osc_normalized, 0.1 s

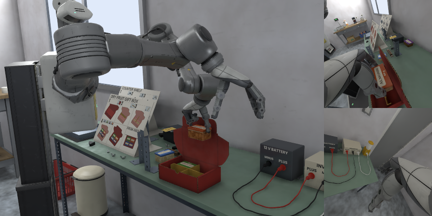R 495 -472 380, 0 0 -100, 94 -34 0, 104, tips 9 -10 133, 25 112 135, 7 113 135, -11 113 131. L 531 -80 235, 25 15 -96, 48 -87 -1, 53, tips 11 -4 134, 17 -97 136, 7 -48 67, -11 -46 60. Base. Camera 61 -1326 613, 24 95 -22, 96 -26 -5

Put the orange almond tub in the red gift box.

[-0.002, -0.001, 0.000, 0.000, 0.000, 0.000, -1.00, 0.000, 0.000, 0.000, 0.000, 0.000, 0.000, 0.000, 0.000, 0.000, 0.000, 0.000, 0.000, -0.009, 0.000, -0.127, 0.000, 0.000, 0.000, 0.28, 0.000, 0.000, 0.000, 0.000, 0.000, 0.000, 0.000, 0.000, 0.000, 0.000, 0.000, 0.000, 0.000, 0.000, 0.000]
